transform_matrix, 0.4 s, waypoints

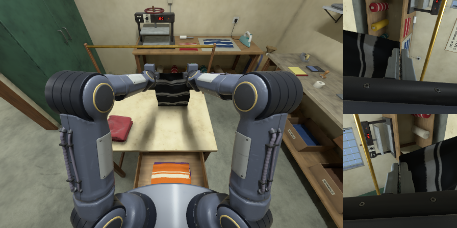R 717 -99 1185, 92 7 -38, -38 0 -93, 2. L 717 102 1184, 92 -7 -38, 38 0 93, 2. Base. Head 0 50. Camera 51 0 1600, 64 0 -77, 0 -100 0
right matrix: 0.063 -0.376 0.924 0.717 -0.998 -0.001 0.067 -0.099 -0.024 -0.927 -0.375 1.185; gripper: 0.002
left matrix: 0.061 0.378 0.924 0.717 0.998 -0.001 -0.065 0.102 -0.023 0.926 -0.377 1.184; gripper: 0.002
base: 0.000 0.000 0.000
head: 0.000 0.872

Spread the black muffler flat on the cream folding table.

right matrix: 0.054 -0.471 0.881 0.659 -0.998 0.001 0.061 -0.099 -0.030 -0.882 -0.470 1.129; gripper: 0.000
left matrix: 0.050 0.473 0.880 0.659 0.998 -0.002 -0.055 0.103 -0.024 0.881 -0.472 1.128; gripper: 0.000
head: 0.002 0.871
